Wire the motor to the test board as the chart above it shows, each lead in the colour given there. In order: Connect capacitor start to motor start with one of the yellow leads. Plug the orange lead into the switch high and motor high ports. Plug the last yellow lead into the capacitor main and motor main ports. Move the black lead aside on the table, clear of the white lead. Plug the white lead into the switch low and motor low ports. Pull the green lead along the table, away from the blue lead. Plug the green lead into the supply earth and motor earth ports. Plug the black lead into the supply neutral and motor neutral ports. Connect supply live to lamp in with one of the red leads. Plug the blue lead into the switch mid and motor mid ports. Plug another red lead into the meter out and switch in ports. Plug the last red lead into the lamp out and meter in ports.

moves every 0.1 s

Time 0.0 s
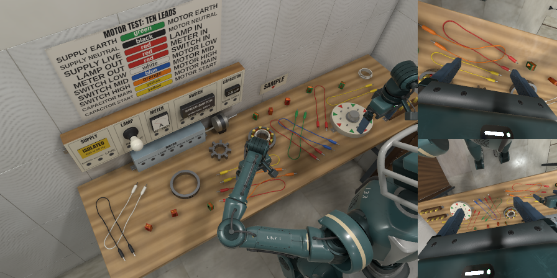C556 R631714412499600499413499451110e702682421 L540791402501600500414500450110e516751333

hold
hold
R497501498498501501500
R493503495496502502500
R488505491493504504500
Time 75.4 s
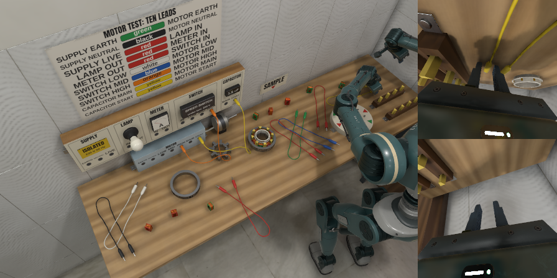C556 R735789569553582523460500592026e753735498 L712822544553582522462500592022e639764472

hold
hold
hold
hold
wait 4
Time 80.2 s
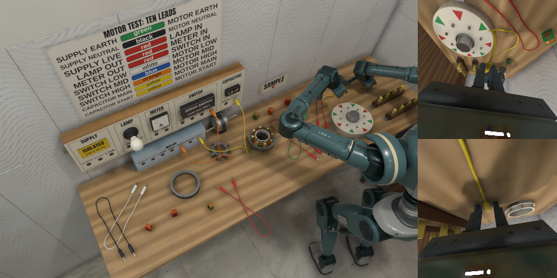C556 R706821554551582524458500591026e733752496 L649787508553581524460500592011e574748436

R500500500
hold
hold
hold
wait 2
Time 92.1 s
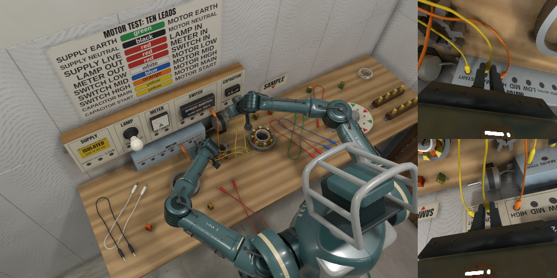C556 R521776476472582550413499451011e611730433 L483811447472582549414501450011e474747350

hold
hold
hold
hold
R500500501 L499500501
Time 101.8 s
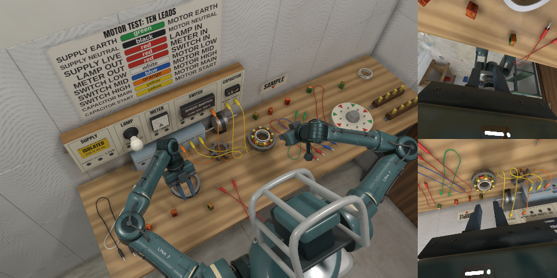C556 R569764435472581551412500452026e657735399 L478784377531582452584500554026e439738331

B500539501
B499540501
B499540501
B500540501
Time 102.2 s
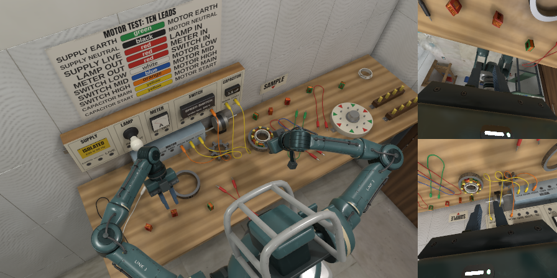C556 R556764428472581551412500452026e642735391 L465784369531582452584500555026e424738322

B500540501
B500539501
B500538501
B500538501
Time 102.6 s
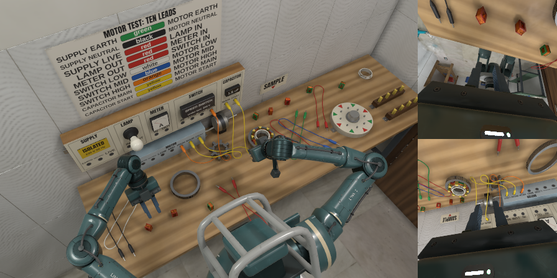C556 R538764418472581551412500452026e627735383 L448784360532582452584500555026e409738314

B499537501
B499535501
B500533501
B500532501
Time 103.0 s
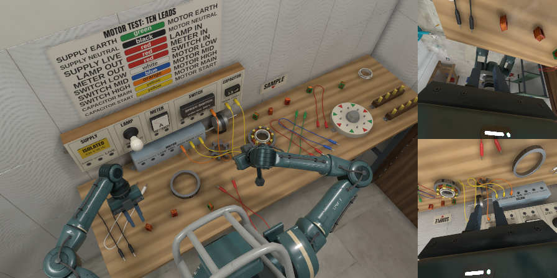C556 R525764411472581551413500451026e613735375 L434784352532582452583500555026e396738306

B500530501
B500527500
B500525500
B500523501
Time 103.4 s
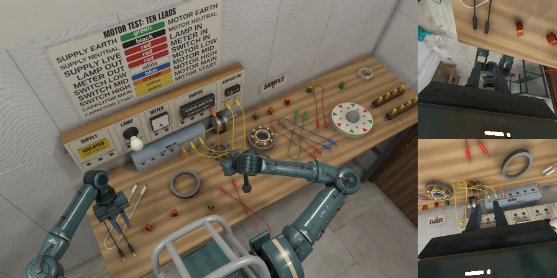C556 R514764405472581551413500451026e603735370 L424784346532582452583500555026e385738300

B500521501
B500518501
B499515500
B499512500
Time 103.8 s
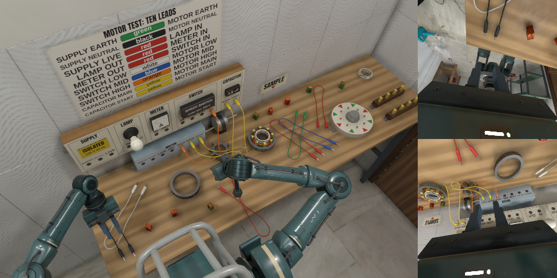C556 R507764401472581551413500451026e595735366 L417784342532582452583500555026e378738296

B500509500
B500506500
hold
hold
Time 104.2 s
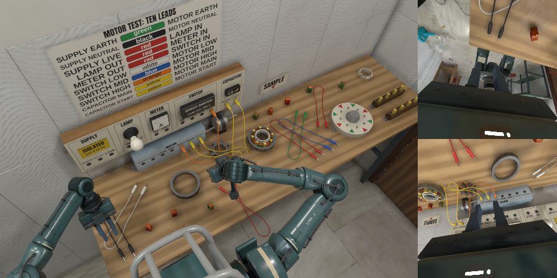C556 R504764399472581551413500451026e593735364 L414784340532582452583500555026e376738294

hold
hold
hold
hold
L499501501
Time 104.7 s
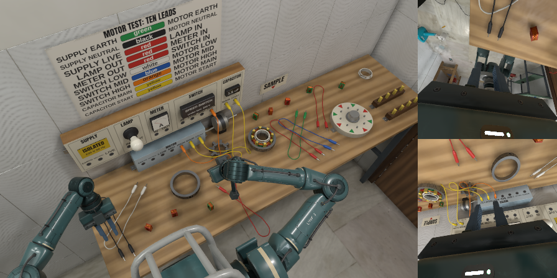C556 R505764399472581551413500451026e593735364 L415784340532582452583500555026e376738294

R499500500 L495506504500499500500
R498500499 L490514507500497500500
R497500499 L484523512500495500500
R497500499 L481530514500494500500
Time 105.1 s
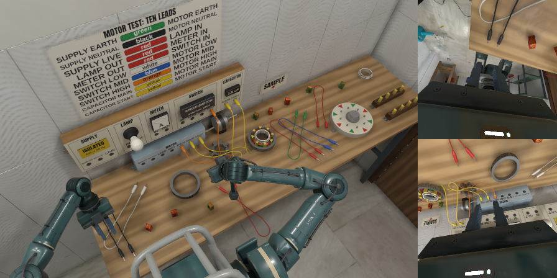C556 R504764399472581551413500451026e593735365 L410789343534582454581500559026e376741295

R496500499 L488536508500494500500
R496500499499500500500 L497539499500496501500e497515497
R496499499 L505538489500498501500e495512493
R497500499 L511535484
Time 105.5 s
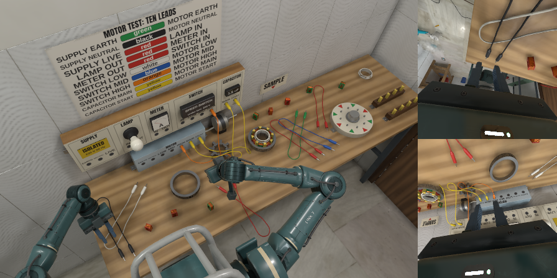C556 R502764399472582550413500451026e591734366 L408805344536582455577500564026e376748295

R497500498 L512528485
L509519490
L505511495
R500500500
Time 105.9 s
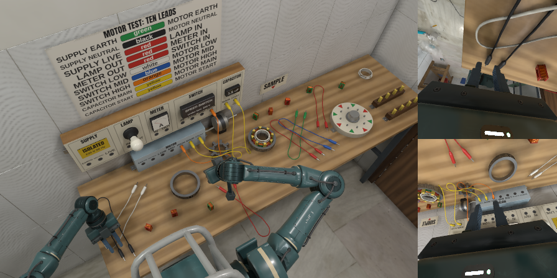C556 R501764398472582550413500451026e590734366 L412814339536582456577500564026e374752292

hold
hold
L500501499
L500503499500499500500
L501505499
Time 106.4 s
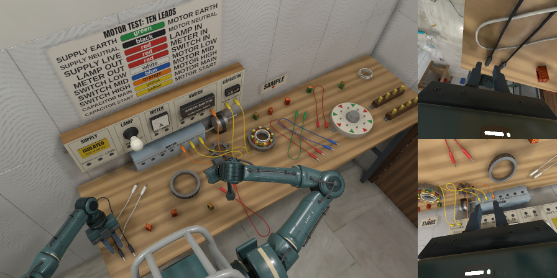C556 R501764398472582550413500451026e590734366 L412815339537582456577500564026e374753292

L501506499
L501505499500499500500
L501505499
L501505499
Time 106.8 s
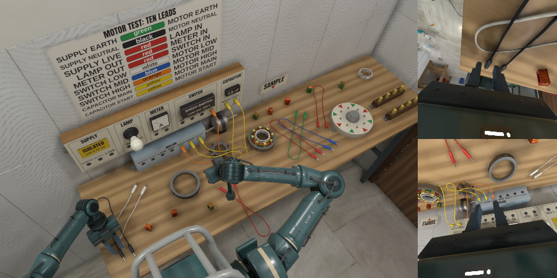C556 R501764398472582550413500451026e590734366 L413818338537582456576500565026e374754291

L502505498
L502505498
L502505497
L503504497
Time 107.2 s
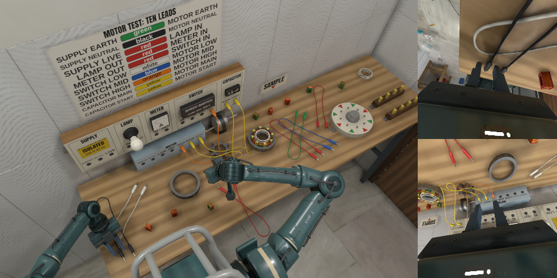C556 R501764398472582550413500451026e590734366 L414820337537582456576500565026e374755291

L503503497
L503503497501499500500
L502504497
L502504497
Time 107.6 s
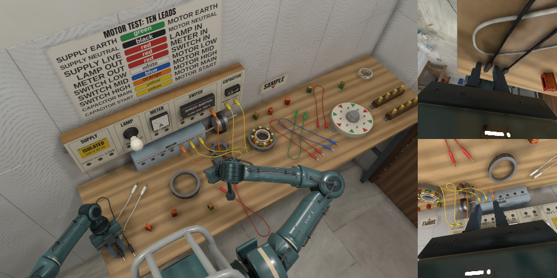C556 R501764398472582550413500451026e590734366 L415821336538582457575500566026e373756290

L503504497
L503504497
L500500500
hold
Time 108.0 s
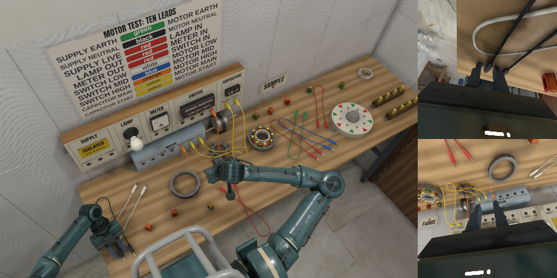C556 R501764398472582550413500451026e590734366 L415821336537582457575500566026e373756290

hold
hold
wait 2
L500500500500500500474
hold
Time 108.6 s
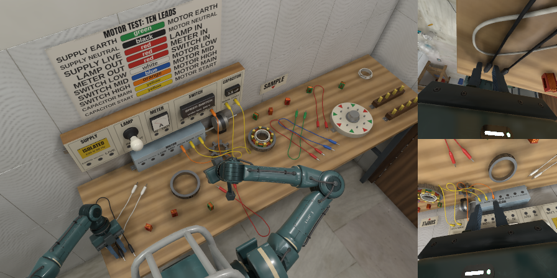C556 R501764398472582550413500451026e590734366 L415822336537582457575500566019e373756290

hold
hold
hold
hold
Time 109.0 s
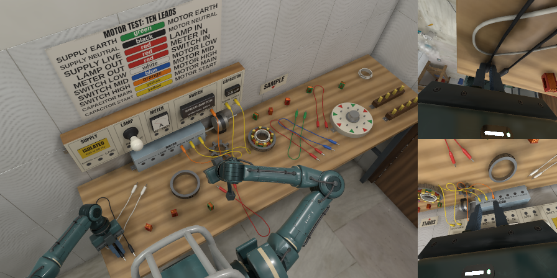C556 R501764398472582550413500451026e590734366 L415822336537582457575500566011e373756290

hold
hold
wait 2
L500494500
L500483500
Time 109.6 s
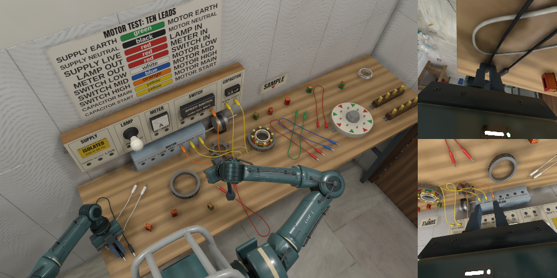C556 R501764398472582550413500451026e590734366 L415821336538582457575500566011e373756290

L500468502499499499500
L500455505499497499500
L500449510499492499500e498478499
L500448518498485498500e501476502
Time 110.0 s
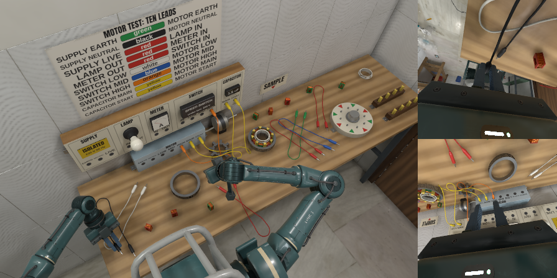C556 R501764398472582550413500451026e590734366 L415803338541582459571500570011e372749289

L500450526498480498500
L500452530498477497500
L500455531498476497500
L499457532498475497500e505484505
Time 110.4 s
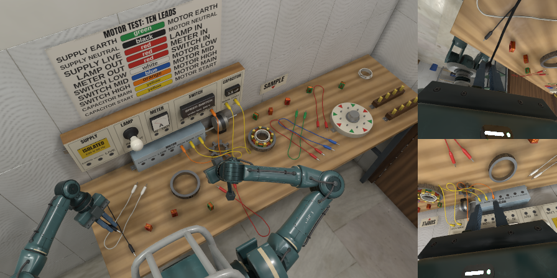C556 R501764398472582550413500451026e590734366 L414783350555579472545500589011e374741291

L499458532499475496500e505483506
L499459531499475496500e504485502
L498458529500475496500e503485501
L498457526500476495500e503483500
